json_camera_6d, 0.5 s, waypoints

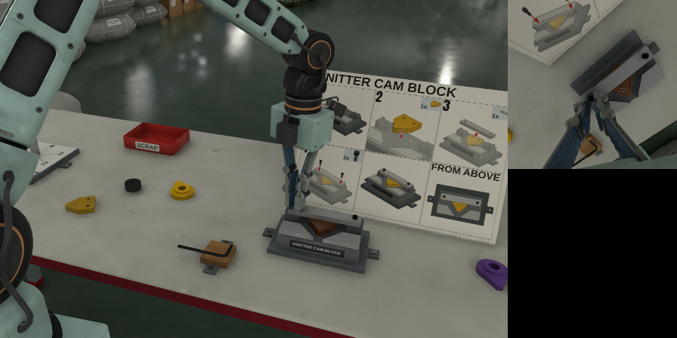R 80 55 839, -2 88 47, 73 34 -59, 9. Base. Camera 530, 3 -88 -48
{"arm": {"position": [0.080, 0.055, 0.839], "rotation": [0.679, -0.336, 0.653, 0.734, 0.336, -0.590], "gripper": 0.009}, "base": [0.000, 0.000, 0.000]}

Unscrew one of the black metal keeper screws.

{"arm": {"position": [0.080, 0.055, 0.840], "rotation": [-0.052, -0.474, 0.879, 0.998, -0.002, 0.058], "gripper": 0.024}, "base": [0.001, 0.001, 0.000]}
